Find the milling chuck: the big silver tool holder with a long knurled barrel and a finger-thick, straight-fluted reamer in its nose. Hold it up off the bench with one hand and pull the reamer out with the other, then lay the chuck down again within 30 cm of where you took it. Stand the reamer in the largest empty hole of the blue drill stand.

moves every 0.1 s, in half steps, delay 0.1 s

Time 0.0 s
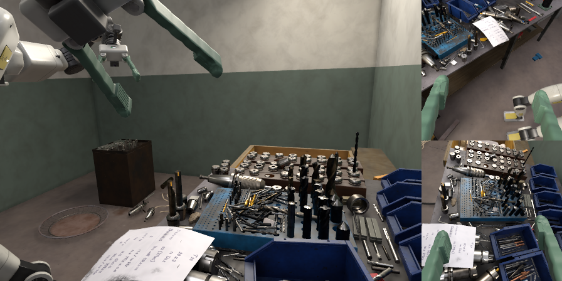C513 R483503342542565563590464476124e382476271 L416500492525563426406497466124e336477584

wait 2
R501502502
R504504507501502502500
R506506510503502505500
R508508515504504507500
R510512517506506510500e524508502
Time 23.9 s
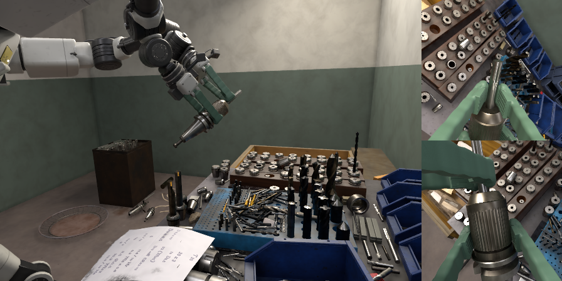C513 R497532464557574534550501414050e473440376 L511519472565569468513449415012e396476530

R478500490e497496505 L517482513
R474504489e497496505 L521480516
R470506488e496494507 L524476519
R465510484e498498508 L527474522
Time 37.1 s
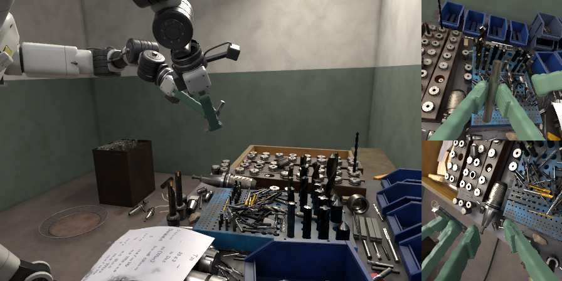C513 R497524416522578558529551419036e454464302 L498529438573555459454495411012e396485530

R504466447507480498500e466548458 L496526422520526480500
R504476468504486499500 L496524431517524482500
R502488484502492501500 L494520438515520483500
R501494496 L496514453512516487500
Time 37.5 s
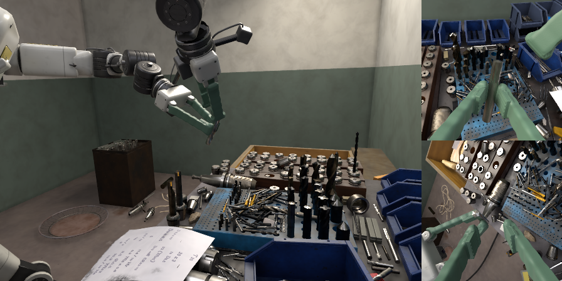C513 R497518408516576563538554425036e448470296 L497534422573551453440514422012e399486522

L498510468509510490500
R500500500 L498506485
R500500500 L499502496501502498500
hold
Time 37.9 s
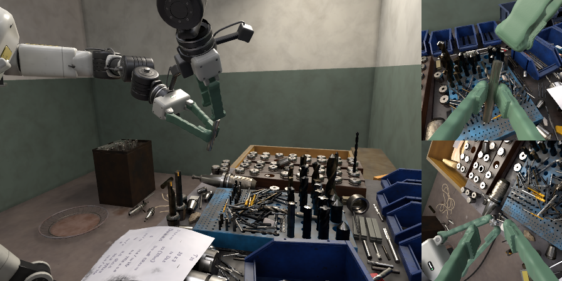C513 R497518408516576563538554425036e448470296 L497535417573549452437521425012e400487519

hold
hold
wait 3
L502500501
L502502501
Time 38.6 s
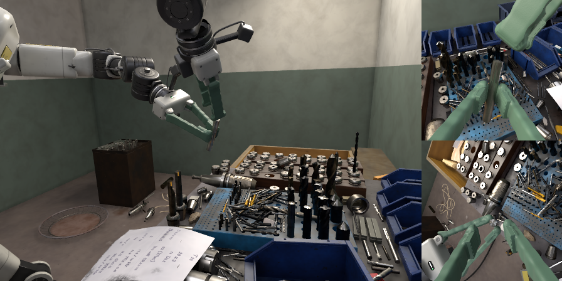C513 R497518408516576563538554425036e448470296 L497535418573549452437521425012e400487519

hold
L500500500
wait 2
R501506504
R504512509
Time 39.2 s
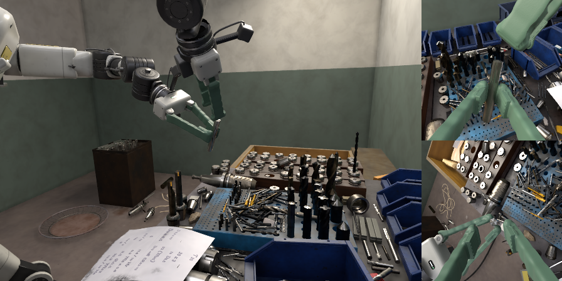C513 R497519408516576563538554425036e449470296 L497536418573549452437521425012e400487519

R506522516
R510532523
R509534527
R508530525
